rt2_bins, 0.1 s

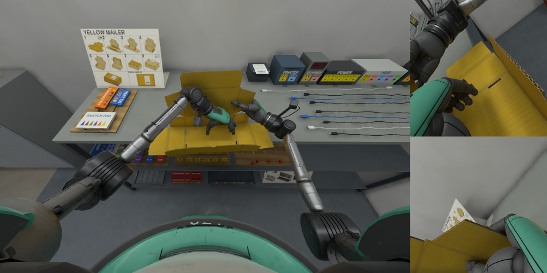R 541 -118 997, 1 98 18, 100 0 -6, 0, tips 19 40 124, 22 53 120, 8 55 124, -12 77 122, -28 79 109. L 472 -65 887, 0 -2 -100, -5 100 -2, 93, tips 14 5 124, 22 -107 123, 4 -99 125, -13 -96 122, -27 -95 107. Base. Head 0 50. Camera 101 -2 1360, 60 0 -80, 0 -100 0

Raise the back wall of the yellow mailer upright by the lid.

0 128 128 128 128 128 128 255 128 128 128 128 128 128 128 128 128 128 128 128 128 128 128 126 142 142 119 130 137 0 128 126 128 128 129 128 128 131 128 128 128 128 127 127 128 128 128 128 128 128
